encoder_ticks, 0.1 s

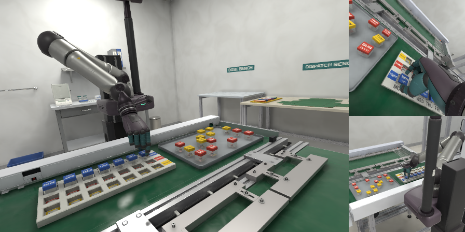R joints 68 64 61 118 -123 31 75, 515 -103 45, 0 0 -100, 100 -1 0, 21, tips 15 22 124, 15 72 126, 7 44 71, -10 40 63, -22 40 57. Torso joints 751. Base. Camera 1067 -345 286, -80 56 -21, 59 81 -8
2818,2771,2736,3385,652,2405,2897,21,15,22,124,15,72,126,7,44,71,-10,40,63,-22,40,57,751,0,0,2048

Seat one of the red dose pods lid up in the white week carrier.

2806,2732,2752,3393,706,2398,2879,21,15,22,124,15,71,125,6,44,73,-10,40,65,-22,40,58,751,0,0,2048
